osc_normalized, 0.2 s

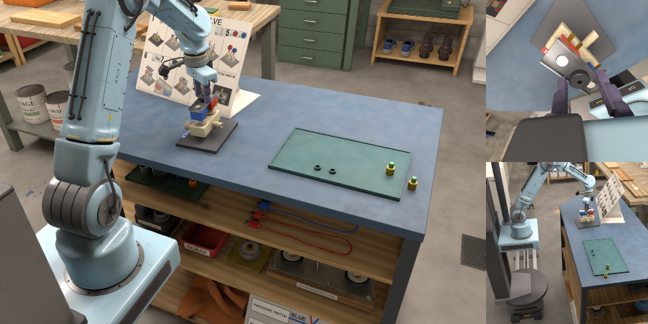R 571 44 136, -1 0 -100, -50 -87 1, 40. Base. Camera -338 -541 675, 72 36 -59, 42 -90 -3

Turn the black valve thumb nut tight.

[-0.042, 0.018, 0.002, 0.008, 0.013, 0.694, -0.10, 0.000, 0.000, 0.000]
